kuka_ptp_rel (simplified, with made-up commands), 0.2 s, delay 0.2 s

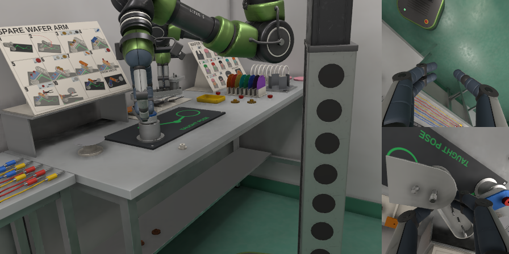R joints -17 -3 107 -37 -103 -96, 436 -168 146, -2 6 -100, -24 97 7, 14, tips 0 -15 144, 12 15 146, -12 17 147. L joints 40 -14 131 -38 -100 -121, 262 461 229, 0 -1 -100, -37 93 -1, 31, tips 0 25 145, 12 -24 146, -12 -24 146. Torso joints 816. Base. Camera -11 1098 403, 26 -92 -30, -97 -25 -6

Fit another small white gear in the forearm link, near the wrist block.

R: PTP_REL {A1 0.55, A2 1.72, A3 2.42, A4 -0.77, A5 -2.82, A6 -3.30}
R: GRIP(24.5)
R: SET_thumb({thumb_x 0.0, thumb_y 0.3, thumb_z 0.5})
R: SET_index({index_x 0.0, index_y -1.0, index_z 0.1})
L: PTP_REL {A1 0.08, A2 0.01, A3 -0.02, A4 0.04, A5 0.05, A6 -0.04}
L: GRIP(31.0)
